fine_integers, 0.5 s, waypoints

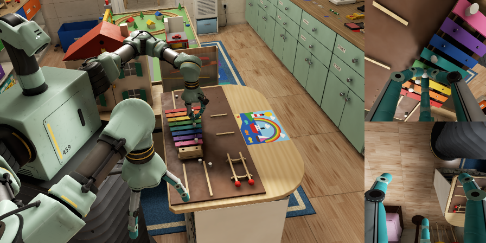R 427 -148 298, 0 0 -100, 0 100 0, 142, tips 0 -82 147, 71 41 147, -71 41 147. L 300 494 81, 0 0 -100, -6 -100 0, 8, tips 0 12 146, 11 -6 146, -10 -6 146. Base. Camera 701 -541 863, -33 74 -59, 93 35 -7
42748,-14760,29843,4,-31391,21,14210,0,-8182,14668,7068,4080,14675,-7070,4080,14674,29984,49423,8083,31391,-983,-48,835,0,1193,14580,1107,-604,14570,-1028,-614,14580,0,0,0

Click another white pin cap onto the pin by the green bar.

42713,-14787,29853,3,-31404,0,14210,0,-8180,14669,7067,4079,14675,-7068,4079,14675,29829,49396,7610,31368,-996,-43,0,0,-25,13939,-515,325,13557,611,348,13541,0,0,1
